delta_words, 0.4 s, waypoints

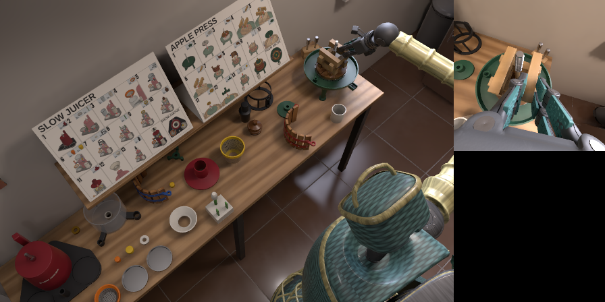R 431 1338 1241, -40 80 46, 75 0 66, 19. Base. Camera 2323, -5 87 50, 100 5 0

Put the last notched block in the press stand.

R down 9 away 1 close 12
